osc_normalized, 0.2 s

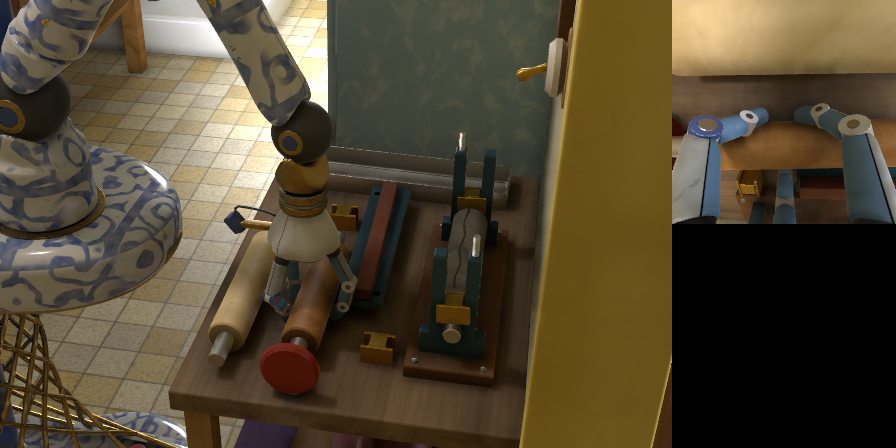R 445 -61 23, 0 -5 -100, 50 87 -4, 44, tips 0 -28 145, 22 8 144, -33 21 148. Base. Camera 726 -1081 840, -19 82 -55, 97 22 0

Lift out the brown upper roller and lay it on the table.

[0.001, 0.000, -0.013, 0.000, 0.000, 0.000, 0.57, 0.000, -0.031, 0.011, 0.055, -0.019, 0.016, -0.110, 0.073, 0.042, 0.000, 0.000, 0.000]
